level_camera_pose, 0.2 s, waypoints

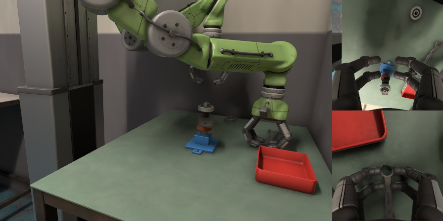R 296 259 617, 0 100 0, -83 0 56, 19, tips 18 -18 130, 18 17 130, -18 13 129, -18 -13 129. L 144 99 764, 0 100 0, 99 0 -14, 28, tips 18 22 130, 18 -21 130, -18 -21 130, -18 21 130. Base. Camera 260, 1 25 97, 100 -3 0
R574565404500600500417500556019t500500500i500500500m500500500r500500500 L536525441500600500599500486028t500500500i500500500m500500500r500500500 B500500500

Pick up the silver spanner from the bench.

R568552398500600500417500556004t500517489i500473481m500476483r500525483 Lt500499499 B501500500
